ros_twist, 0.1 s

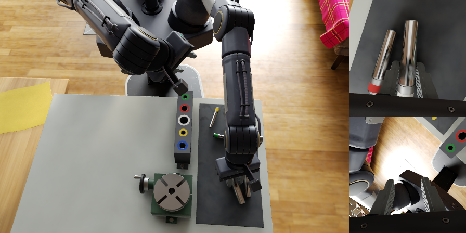R 484 74 295, -45 46 -77, 32 -72 -62, 38. L 728 185 17, 17 2 -99, 13 -99 0, 23. Camera 957 19 874, -48 2 -88, 12 99 -5

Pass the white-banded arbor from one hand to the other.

right_twist: {linear: {x: -0.004, y: 0.005, z: -0.007}, angular: {x: -0.04, y: -0.13, z: 0.04}}
right_gripper: {position: 0.038}
left_twist: {linear: {x: 0.002, y: 0.003, z: 0.030}, angular: {x: 0.00, y: 0.00, z: 0.00}}
left_gripper: {position: 0.000}
